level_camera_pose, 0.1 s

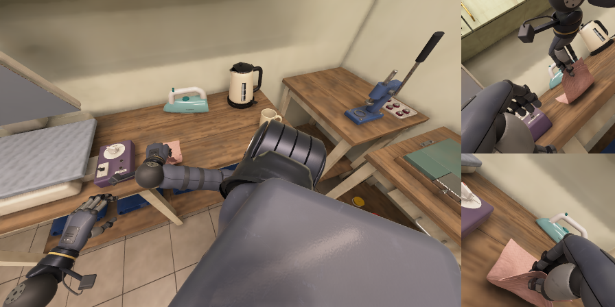R -290 521 361, -12 93 34, -28 -36 89, 0, tips 14 39 125, 21 52 126, 3 51 127, -13 47 121, -28 49 110. L -396 526 159, 6 74 67, -7 67 -74, 60, tips 15 -9 124, 21 -84 125, 4 -84 125, -12 -85 121, -28 -87 109. Camera 617, 0 80 60, 100 0 0
R427630340488593534472464589000t500500500i500500500m500500500r500500500l500500500 L401632290506574567493567426060t500500500i500500500m500500500r500500500l500500500

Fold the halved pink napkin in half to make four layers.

R425628348492598520471479593000t504526489i499487494m501492496 Li500499500
